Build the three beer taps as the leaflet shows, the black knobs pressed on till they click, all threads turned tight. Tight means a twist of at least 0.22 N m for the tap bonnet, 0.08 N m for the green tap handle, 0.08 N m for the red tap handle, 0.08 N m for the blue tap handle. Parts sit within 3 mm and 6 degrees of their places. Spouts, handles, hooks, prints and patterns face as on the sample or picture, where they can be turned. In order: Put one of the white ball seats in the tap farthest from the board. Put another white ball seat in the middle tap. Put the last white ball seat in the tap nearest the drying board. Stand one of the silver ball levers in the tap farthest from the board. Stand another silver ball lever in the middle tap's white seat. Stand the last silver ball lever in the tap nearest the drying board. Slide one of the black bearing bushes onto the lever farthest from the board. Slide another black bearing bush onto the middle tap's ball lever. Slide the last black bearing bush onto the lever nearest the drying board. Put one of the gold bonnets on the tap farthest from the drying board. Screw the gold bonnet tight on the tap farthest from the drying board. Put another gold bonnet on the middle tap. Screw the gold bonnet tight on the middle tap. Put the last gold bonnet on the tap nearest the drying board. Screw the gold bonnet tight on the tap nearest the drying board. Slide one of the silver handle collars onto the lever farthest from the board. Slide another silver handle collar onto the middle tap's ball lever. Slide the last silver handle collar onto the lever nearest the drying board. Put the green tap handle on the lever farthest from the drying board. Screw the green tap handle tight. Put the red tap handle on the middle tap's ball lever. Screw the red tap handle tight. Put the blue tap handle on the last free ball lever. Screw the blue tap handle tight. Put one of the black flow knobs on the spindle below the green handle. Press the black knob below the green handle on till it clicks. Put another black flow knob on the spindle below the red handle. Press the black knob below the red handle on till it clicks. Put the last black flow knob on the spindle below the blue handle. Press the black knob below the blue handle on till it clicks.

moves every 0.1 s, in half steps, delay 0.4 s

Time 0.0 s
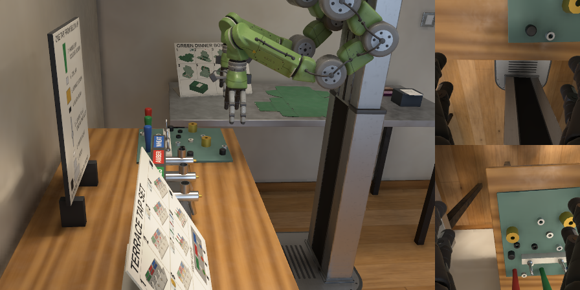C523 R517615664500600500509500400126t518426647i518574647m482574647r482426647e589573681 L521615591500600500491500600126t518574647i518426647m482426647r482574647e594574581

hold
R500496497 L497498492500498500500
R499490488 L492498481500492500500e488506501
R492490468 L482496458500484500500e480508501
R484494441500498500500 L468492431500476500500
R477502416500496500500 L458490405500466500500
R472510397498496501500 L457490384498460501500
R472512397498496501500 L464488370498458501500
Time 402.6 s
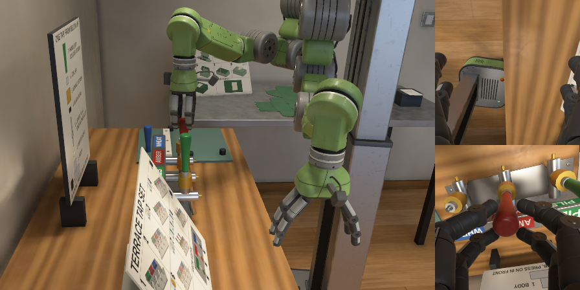C523 R483599521500600500523500403019t518483647i518518647m482518647r482482647e535554575 L552615416500600500400500493126t518574647i518426647m482426647r482574647e563578488

R503498500498394501500e499504498
R502498503500394500500e499504498
R502496503500394500500
R502498503500394500500e499496498
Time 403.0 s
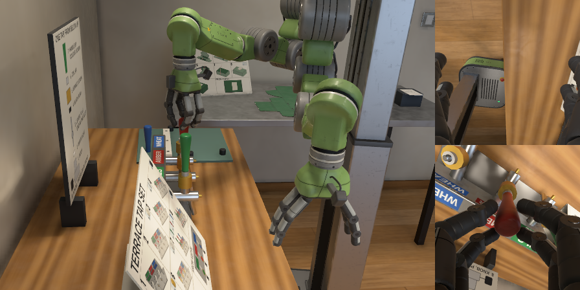C523 R483599521500600500580500440019t518483647i518518647m482518647r482482647e535553575 L552615416500600500400500493126t518574647i518426647m482426647r482574647e563578488

R502498503498396501500e499502498
R501498502498394501500e499500498
R501498502500394500500e498498497
R504498502500394500500e498502497
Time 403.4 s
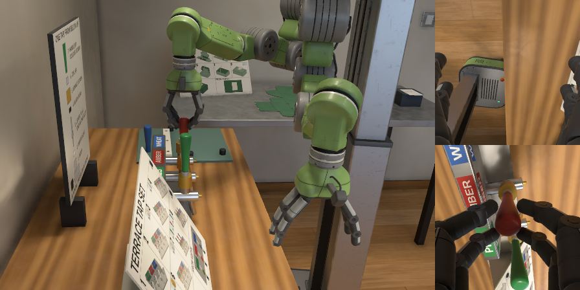C523 R483599521500600500596499526019t518483647i518518647m482518647r482482647e535553575 L552615416500600500400500493126t518574647i518426647m482426647r482574647e563578488

R504498502500394500500e499504498
R502498503500394500500
R502498503500396500500
R501498502498396501500
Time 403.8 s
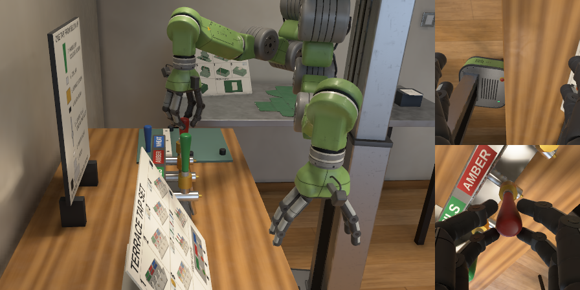C523 R483599521500600500556500583019t518483647i518518647m482518647r482482647e535553575 L552615416500600500400500493126t518574647i518426647m482426647r482574647e563579488

R501500502498394501500
R502498503500394500500
R502498503500402500500
R502498503500438500500
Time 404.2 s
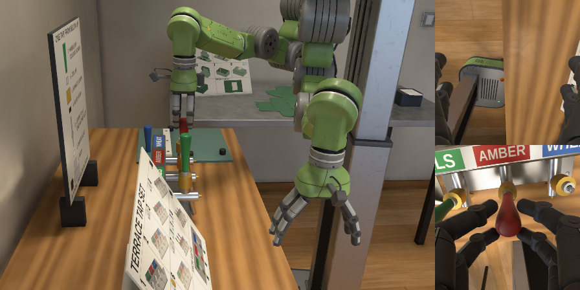C523 R483599521500600500480500598019t518483647i518518647m482518647r482482647e536550575 L552615416500600500400500493126t518574647i518426647m482426647r482574647e563579488

hold
hold
hold
hold
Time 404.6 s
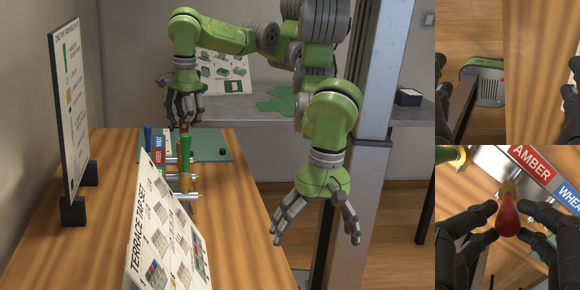C523 R483599521500600500419500559019t518483647i518518647m482518647r482482647e536547576 L552615416500600500400500493126t518574647i518426647m482426647r482574647e563579488

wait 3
Rt500506500i500494500m500495500r500505500e499506498
hold
Rt500506500m500495500r500506500e498512497 Le500498497
R504498502500508500500t500506500i500494500m500495500r500506500
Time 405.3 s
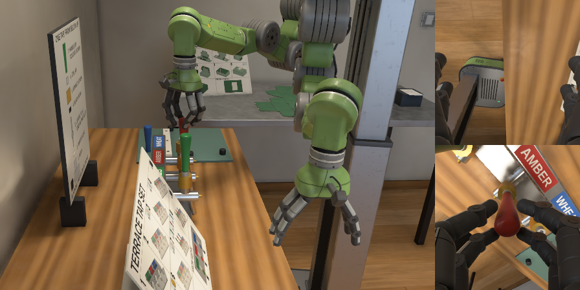C523 R483599521500600500417500556019t518483647i518518647m482518647r482483647e536547576 L552615416500600500400500493126t518574647i518426647m482426647r482574647e563579488

R504500502500546500500t500506500i500494500m500495500r500501500
R502500503500584500500t500506500i500494500m500494500
R502500503500600500500t500500499i500494499m500500499
R502500503500604500500t500507496i500490495m500490495r500511495
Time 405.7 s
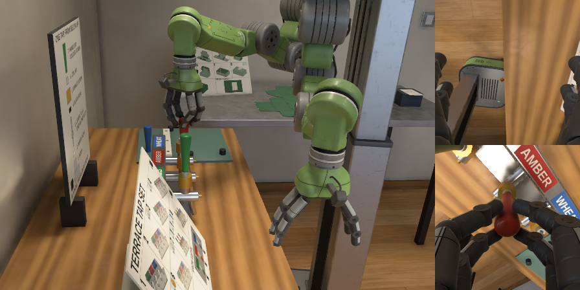C523 R483599521500600500421500562005t518490647i518511647m482512647r482488647e536550576 L552615416500600500400500493126t518574647i518426647m482426647r482574647e563578488

R504500502500604500500t500514492i500481489m500481490r500521490
R503498500500604500500t500519490i500475485m500473486r500528485
R503498500500604500500i500477486m500476487
R502496503498606501500r500524487
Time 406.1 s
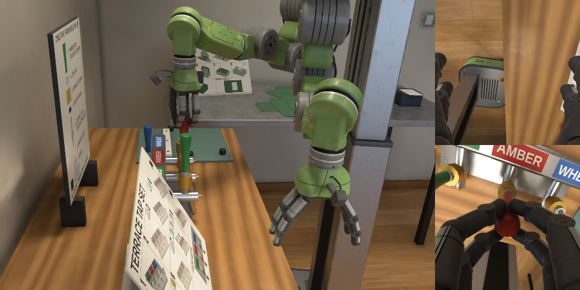C523 R483599521500600500485500599000t519493646i518506646m482510646r482490646e535554575 L552615416500600500400500493126t518574647i518426647m482426647r482574647e563578488

R501496502501604502500r500522488e499502498
R501498502500604500500e500488497
R501498502500604500500e500492500
R501496502500604500500e499500498
